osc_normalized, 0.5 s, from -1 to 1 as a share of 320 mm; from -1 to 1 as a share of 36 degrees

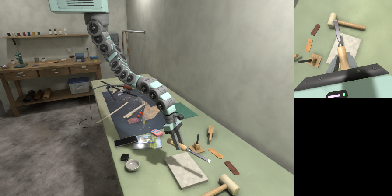R 402 -619 156, 21 -35 -92, -86 -51 0, 30. Base. Camera -31 -1255 775, 33 85 -41, 93 -36 -1

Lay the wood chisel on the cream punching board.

[0.001, 0.000, -0.056, 0.000, 0.000, 0.000, 0.99, 0.000, 0.000, 0.000]
